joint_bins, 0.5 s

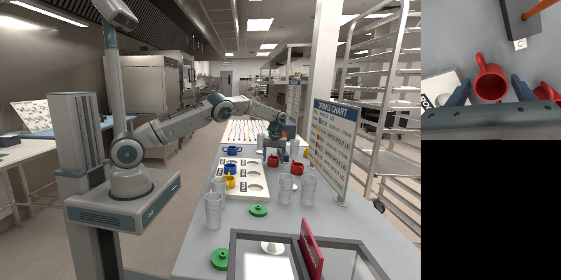R joints -34 64 20 45 -18 73 -36, 585 461 32, -1 1 -100, 99 -10 -1, 76. Torso joints 499. Base. Camera 537 -639 422, -25 93 -26, 97 25 0

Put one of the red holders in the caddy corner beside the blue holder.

128 128 128 127 128 128 128 124 128 128 128 128
